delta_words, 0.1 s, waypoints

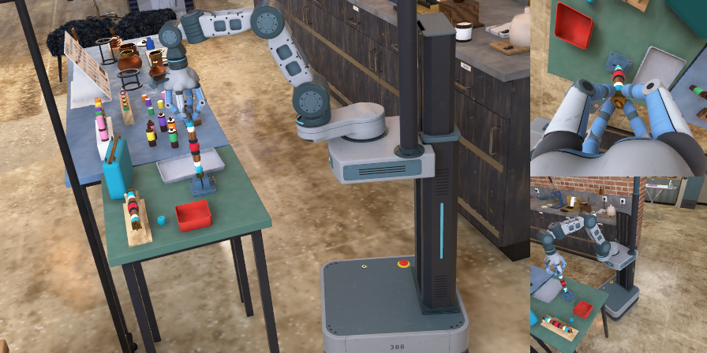R -335 746 1846, 0 100 0, 12 0 99, 20, tips 0 -19 157, 20 0 157, 0 20 158, -20 0 157. Base. Camera 1013, -6 47 88, 99 12 0

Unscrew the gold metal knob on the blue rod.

R up 1 ccw 39 close 15t500508496i489500495m500487494r514500494 B500500500
